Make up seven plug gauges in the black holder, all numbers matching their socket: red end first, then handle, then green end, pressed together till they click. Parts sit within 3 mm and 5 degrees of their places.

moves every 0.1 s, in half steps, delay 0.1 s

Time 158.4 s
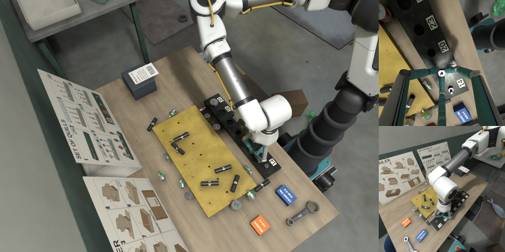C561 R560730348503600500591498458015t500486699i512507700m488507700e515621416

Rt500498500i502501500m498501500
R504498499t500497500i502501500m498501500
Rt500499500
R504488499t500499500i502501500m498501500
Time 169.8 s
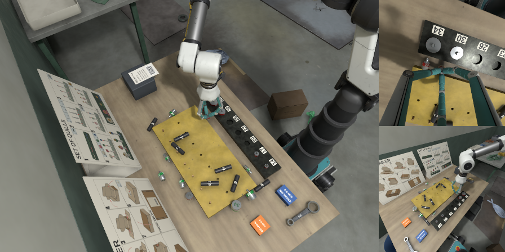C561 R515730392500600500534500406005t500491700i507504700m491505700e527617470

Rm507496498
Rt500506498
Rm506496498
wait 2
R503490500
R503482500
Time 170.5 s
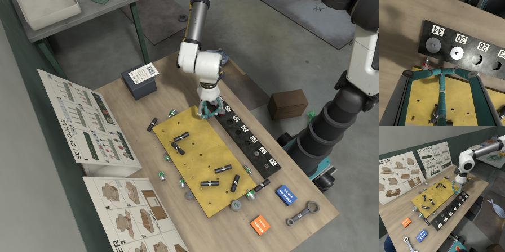C561 R515730392500600500534500406004t500492699i507504699m492505700e527617470

R503470500
R504462499
R510450493501498501500
R524442484501494501500i494495497m507495497
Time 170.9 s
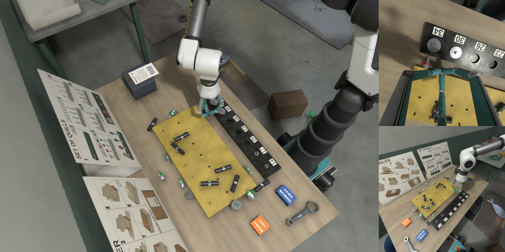C561 R515725392500600500534500406004t500492699i507504699m492505700e528616472

R556448463500486500500t500506498m507494497
R590462441500478500500t500507498i493494497m508494496e478488461
R618478424500472500500e464488433
R625486418500468500500
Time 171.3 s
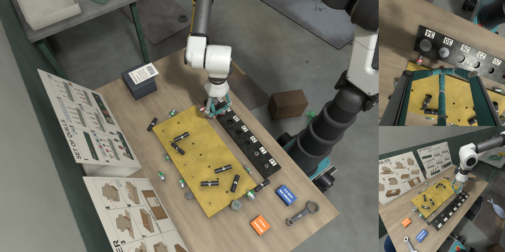C561 R526718384500600500543500410003t500492700i506503699m493504699e525613467

R618496424501472499500i493495497
R601504436501476499500
R573518456500484500500
R544526474
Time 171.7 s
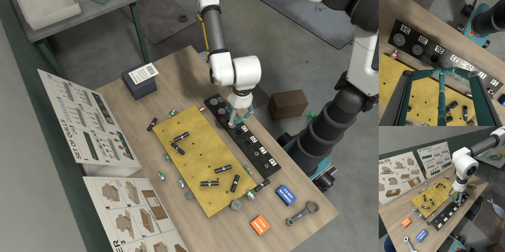C561 R543719374500600500555501417003t500492700i506503699m493504699e519614452

R522524488499496499500
hold
hold
hold
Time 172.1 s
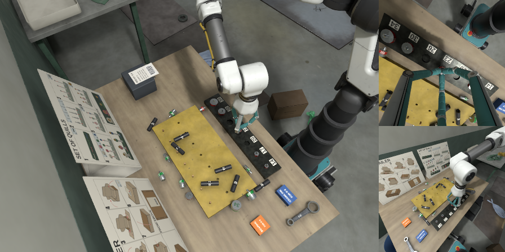C561 R545722372500600500557500418003t500492700i506503699m493504699e518616449

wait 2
R503502497501500501500
R504506496503500503500
R504510496504500504500
R504512496
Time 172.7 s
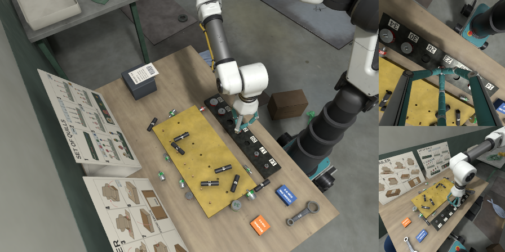C561 R545723372500600501557501418003t500492700i506503699m493504699e517616448

R503514497
R501514499
R501514499
R503512500
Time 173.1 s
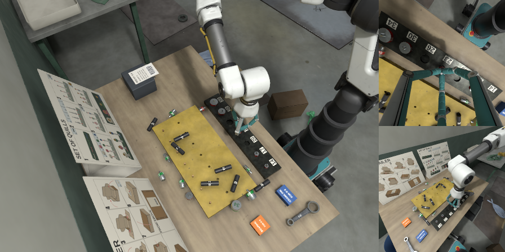C561 R545726372499600502557502418003t500492700i506503699m493504699e517617446

Rm507494497
hold
hold
hold
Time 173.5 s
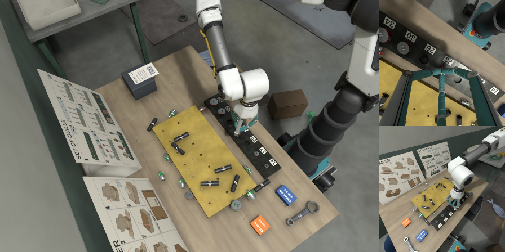C561 R545727372499600502557502418003t500492700i506503699m492504699e517618446

R501500499t500504499i497497499m504497499
R501502499t500500499i500500501m501500500
Rt500499500i501501500m499500500
Rt500498500i501501500m499501500
Rt500498500i502501499m498501499
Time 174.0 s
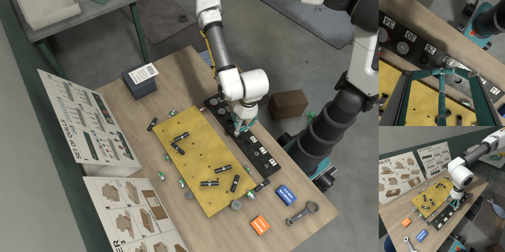C561 R545728372499600502557502418006t500490700i508504700m492505700e517618446

Rt500497500i503501500m497501500
Rt500497500i503502500m496502500
Rm498501500
R504488499i502501500
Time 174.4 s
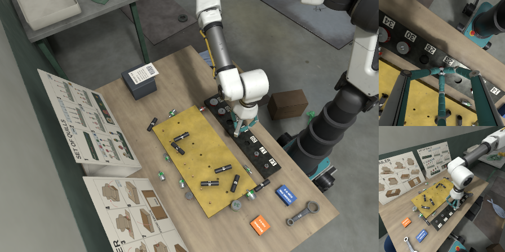C561 R545728372499600502557502418013t500486700i511506700m488506700e517618445

R504472499e502484511
R499454493t500499500i502501500m499501500e502474509
R488442481500502500500
R468446456500506500500
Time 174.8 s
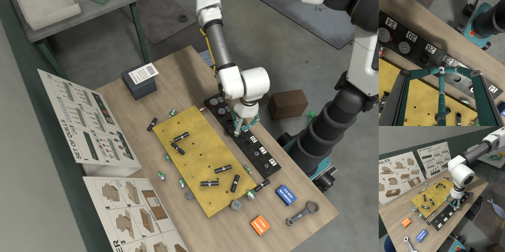C561 R545723371499600501557502418016t500486700i513507700m488507699e517615446

R441460422500514500500
R419478395500522500500e487496426
R408492376499530501500e485500411
R404500371499534501500e488508403
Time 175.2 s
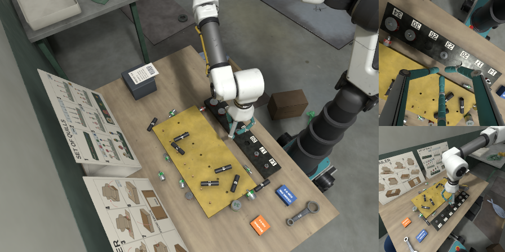C561 R535718359499600502550502413017t500485700i513507700m487507699e515613436

R402502370497536500500e493514402
R402502370497536500500
R402502370497536500500
R404504371497536503500
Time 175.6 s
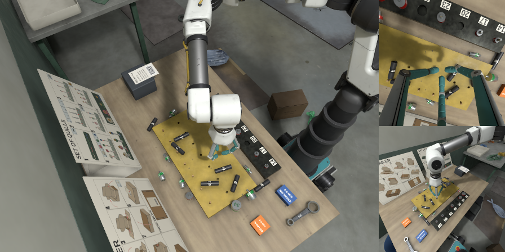C561 R519718339500600502532502405017t500485700i513507700m487507700e514616418

R402502373497534503500
R409506380497530503500
R420512392497524503500
R438522416497516503500
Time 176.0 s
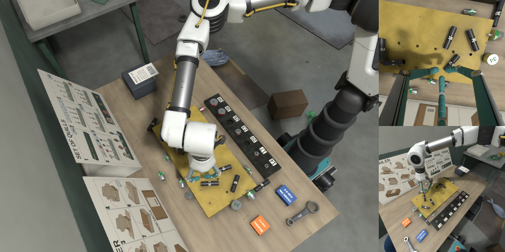C561 R503719319500600501514501401017t500485700i513507700m487507700e517621400

R459530445
R479528471499504501500
R491518487
hold
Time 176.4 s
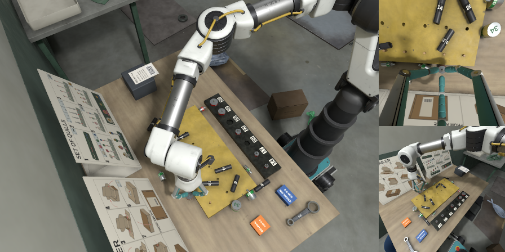C561 R496724309500600501509501400017t500485700i513507700m487507700e520625391

hold
hold
hold
R503508500499500501500
R503518500
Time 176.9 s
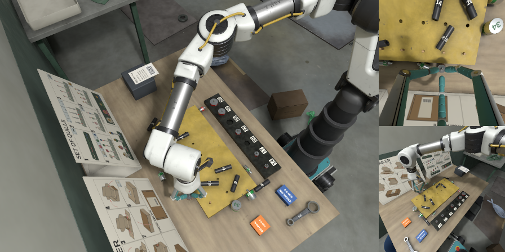C561 R496725309500600500509500400017t500485700i513507700m487507700e520625391

R503524500
R503522500
R503518500
R503514500
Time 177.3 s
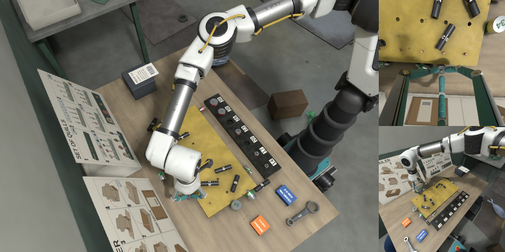C561 R496728309500600500508500400017t500485700i513507700m487507700e520628391

R503508500
hold
hold
Rt500504500i497499500m502499500
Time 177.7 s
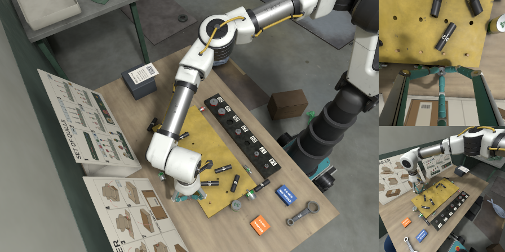C561 R496730309500600500508500400017t500485700i513507700m487507700e521628391

Rt500506500i495498500m504498500
Rt500506500m504498500
Rt500506500i495497500m504498500
Rt500506500i495497500m504497500
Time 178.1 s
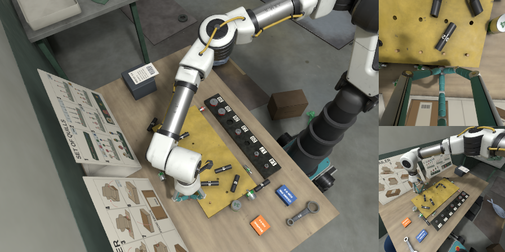C561 R496730309500600500508500400006t500492700i508505700m491505700e521628391

Rt500501500i495497500m504497500
Rt500505498i495497498m505497498
Rt500508496i492495495m509495495
Rm508496496
Rt500507497i492495496
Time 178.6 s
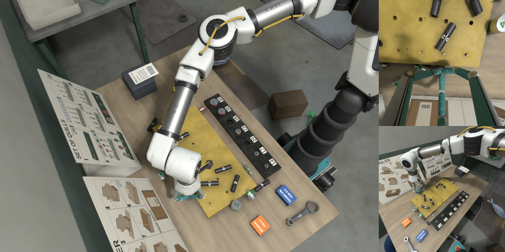C561 R496730309500600500508500400003t500494700i507504700m492505699e521628390

Rt500506498
Rm507495497
hold
hold
R503490500
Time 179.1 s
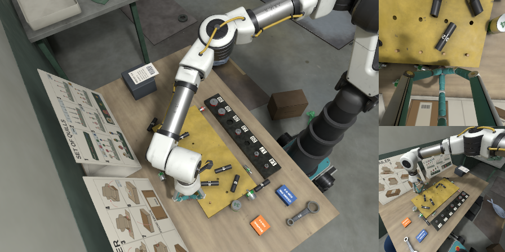C561 R496730309500600500508500400003t500494699i507505699m492505699e521628390

R503482500
R503470500
R504462502
R508448509
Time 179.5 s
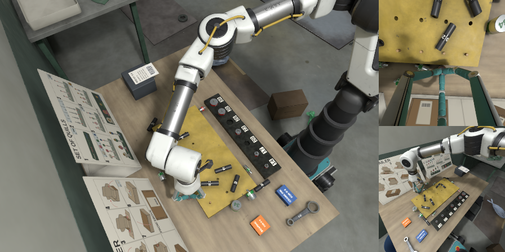C561 R496728309500600500509500400003t500494699i507505699m492505699e520627391

R516434524500494500500
R531426553500480500500
R550428586500462500500e472444603
R564440614500446500500e473448626
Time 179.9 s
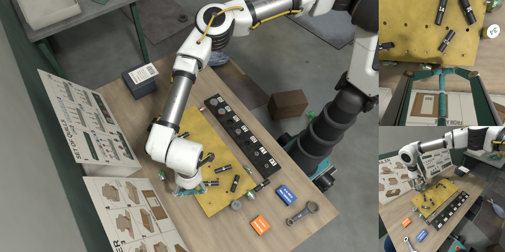C561 R498718314499600499514499401003t500494699i507505699m492505699e517619401

R574456630501434499500e480458636
R577470637501426499500i492496497m508495497e488470637
R579482639501422499500
R579488639501422499500
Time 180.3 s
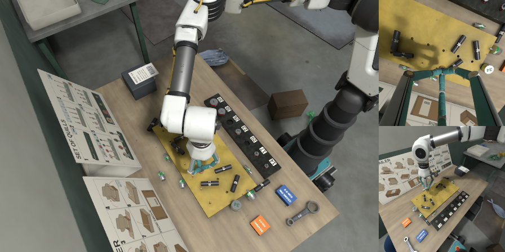C561 R509711334499600499548499412003t500494699i507505699m492505699e514613423

R582494639501422499500
R582500639503422497500
R582506639503422497500e527498629
R580514638501424499500e535502629
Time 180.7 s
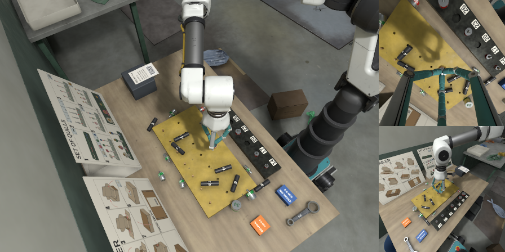C561 R521711356499600498580500440003t500494699i507505699m492505699e517612444

R578522635501428499500e541506624
R569534619501442499500
R558544598503458500500
R542546567501476499500t500505498i492495497m509496496
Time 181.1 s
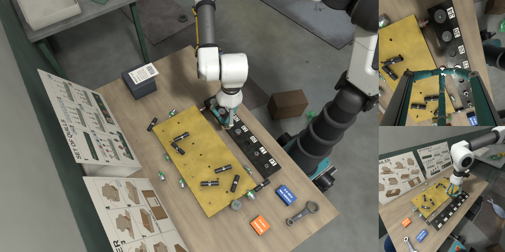C561 R533715377500600499597500474003t500494699i507505699m492505699e523614462

R528544540501488499500
R515530519
hold
hold
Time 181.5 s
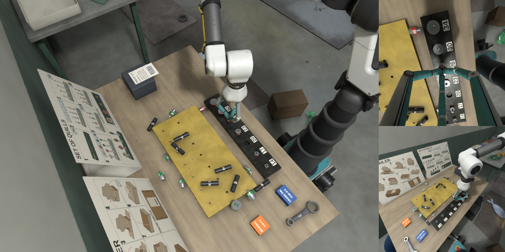C561 R537722384500600499598499482003t500493699i507505699m492505699e524616466

hold
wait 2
R503502497501500501500
R503506497503500503500
R504510496504500504500
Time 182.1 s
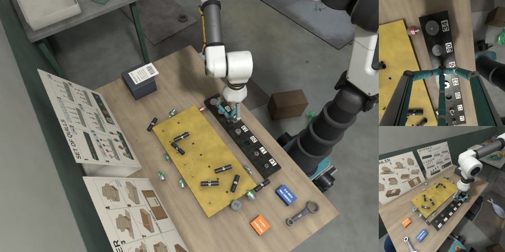C561 R537723384500600500598500481003t500493699i507505699m492505699e524616465

R503512497
R503512497
R501514499
R501514499
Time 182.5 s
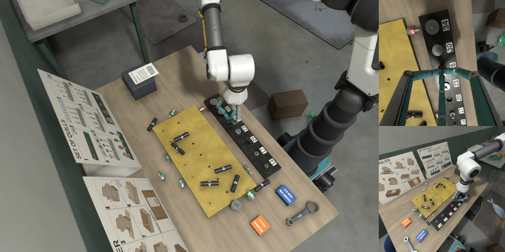C561 R537725384499600501598501481003t500493699i507505699m492505699e523617463

R503512500
R504508499
hold
hold
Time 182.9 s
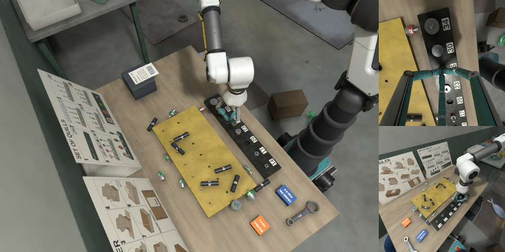C561 R537727384499600501598501481003t500493699i507505699m492505699e523618462

hold
hold
R503498500t500503499i496497498m504498498
R503500500t500501500i500500501m500500501
Rt500499500i501501500m499500500
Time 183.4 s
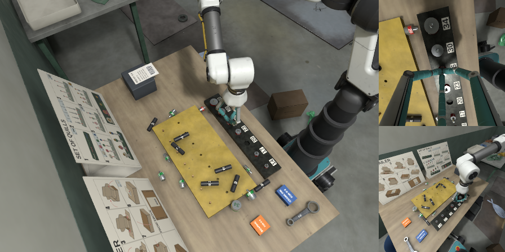C561 R537727384499600501598501481005t500493699i508505700m491505699e523618462

Rt500498500i501501500m499501500
Rt500497499i502501499m498501499
Rt500497500i502501500
Rt500494500i504502500m496502500
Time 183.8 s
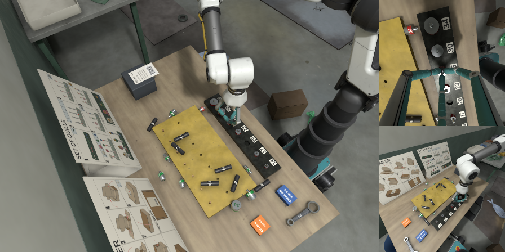C561 R537728384499600501598501481010t500490699i510506699m490506699e523618462

Rm498501500
Ri503501500
R501488499m499500500
R501472499
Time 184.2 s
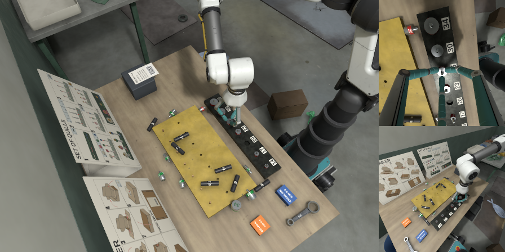C561 R537727384499600501598501481017t500485699i513508700m487508699e523618462

R499454501499496501500t500494500i505503500m495503500e510478523
R493440507497490505500
R470446524494472514500i504502500
R438468545489450526500
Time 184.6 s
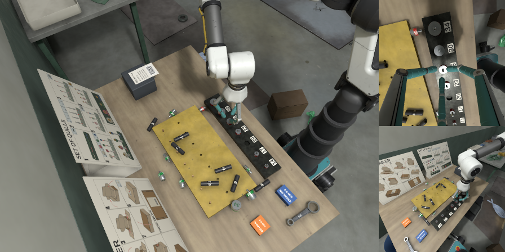C561 R535720385496600499599504487028t500479699i518510700m483510699e525614467

R410492564487430539500
R395508575487418549500
R395516575492420551500
R407522567496428549500
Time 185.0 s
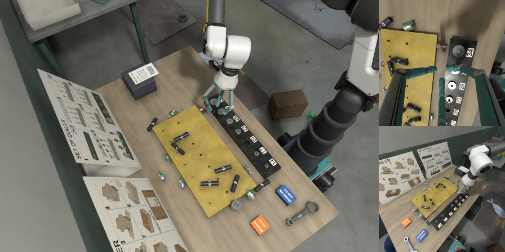C561 R518720395477596486593526525029t500479699i518510700m482510699e538615486

R429528553499446538500
R456534532500466527500
R479530516
R494520505
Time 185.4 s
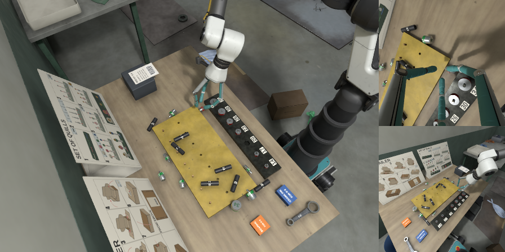C561 R508724401465591479579541546029t500479699i518510700m482510699e546617494

R499508501500498503500
R503502500
hold
hold
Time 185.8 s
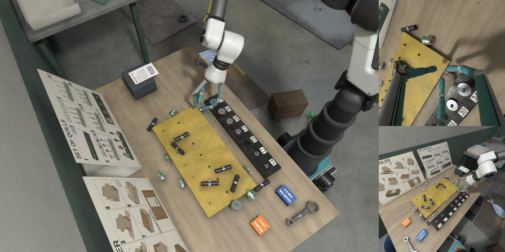C561 R507726401464591478578542546029t500479699i518510700m482510699e546617494

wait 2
R503506500
R503516500
R503526500
R503528497
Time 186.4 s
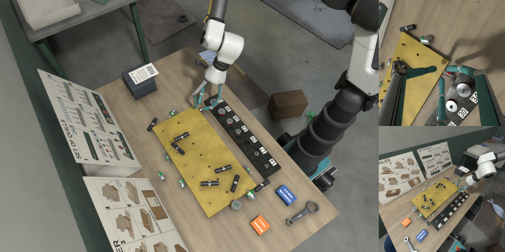C561 R507728401464591478578542546029t500479699i518510700m482510699e545618493

R503524497
R503518497
R500510503
R498504504
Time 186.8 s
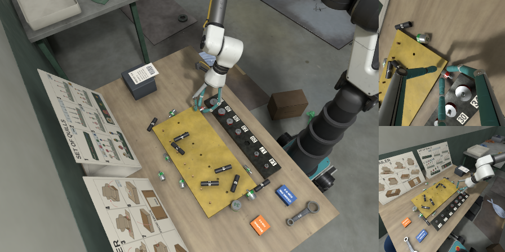C561 R507732401464591478578542546029t500479699i518510700m482510699e544618491

R497502511
R493500517
R489498523
R486498529
